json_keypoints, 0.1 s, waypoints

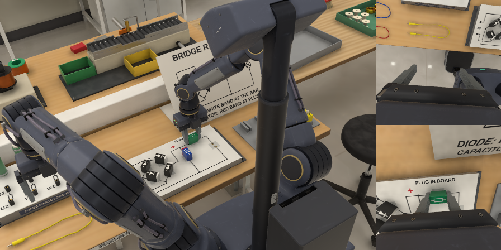R 495 -91 40, 0 0 -100, 0 -100 0, 39. L 288 393 289, 0 0 -100, 0 -100 0, 110. Base. Camera -459 377 1015, 68 -33 -65, -49 -87 -8
{"right": {"points": [494.9, -90.5, 159.5, 494.8, -61.1, 39.5, 494.8, -120.0, 39.5]}, "left": {"points": [288.3, 392.8, 409.4, 288.0, 327.7, 289.4, 287.9, 457.7, 289.4]}, "base": [0.0, 0.0, 0.000]}

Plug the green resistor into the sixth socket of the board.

{"right": {"points": [495.8, -90.6, 162.6, 495.1, -49.7, 42.6, 495.1, -131.6, 42.6]}, "left": {"points": [287.0, 391.9, 409.9, 286.8, 327.0, 289.9, 286.8, 457.0, 289.9]}, "base": [0.3, 0.4, 0.000]}
